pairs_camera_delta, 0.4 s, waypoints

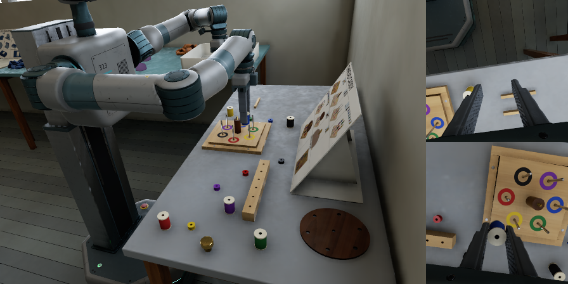R 113 -86 1039, 9 86 50, 32 -50 81, 29. L 44 -309 1367, 10 86 50, 33 -50 80, 52. Base. Camera 583, -10 -86 -50

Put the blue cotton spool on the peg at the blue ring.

R: position x=-5 y=-79 z=+120 rotation rx=+0.2 ry=+0.1 rz=-0.2 grip=-5 | L: position x=+0 y=+0 z=+0 | base forward=+0 left=+0 turn_left=+0.0
